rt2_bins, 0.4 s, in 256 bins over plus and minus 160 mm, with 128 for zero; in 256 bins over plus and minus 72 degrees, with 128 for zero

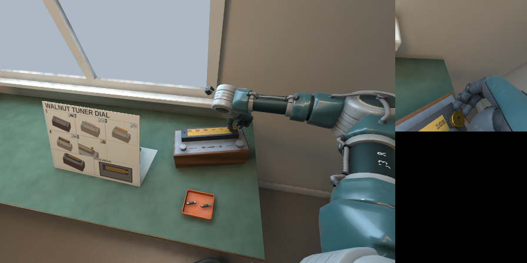R 547 -300 954, 0 0 -100, 35 -94 0, 27, tips 15 26 124, 25 69 125, 5 68 124, -10 43 56, -22 42 51. Base. Camera 131 -24 1433, 66 -17 -73, -26 -97 0

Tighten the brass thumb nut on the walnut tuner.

0 128 127 128 128 128 211 178 128 127 129 127 128 128 129 129 128 128 127 133 128 127 131 128 128 128
